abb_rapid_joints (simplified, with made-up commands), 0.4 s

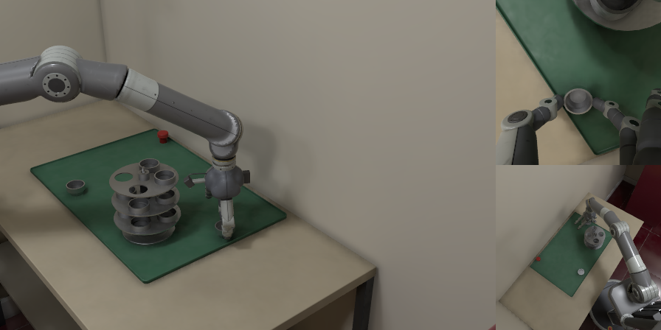R joints 5 73 8 47 -26 71 -109, 801 -22 44, 0 2 -100, 0 100 2, 50, tips 0 -38 176, 30 123 159, 0 35 178, -30 125 157. Torso joints 841. Base. Camera 653 -1401 999, 13 86 -49, 99 -15 0
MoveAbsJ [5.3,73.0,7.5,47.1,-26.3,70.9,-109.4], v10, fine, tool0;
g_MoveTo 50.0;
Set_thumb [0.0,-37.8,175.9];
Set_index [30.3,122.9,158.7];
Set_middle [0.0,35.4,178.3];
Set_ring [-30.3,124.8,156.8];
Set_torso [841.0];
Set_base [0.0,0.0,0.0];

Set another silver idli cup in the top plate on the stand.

MoveAbsJ [5.7,67.0,8.1,50.5,-27.6,74.2,-114.0], v150, fine, tool0;
g_MoveTo 32.8;
Set_thumb [0.0,-22.1,171.7];
Set_index [30.3,110.4,168.9];
Set_middle [0.0,12.0,170.9];
Set_ring [-30.3,112.1,167.0];
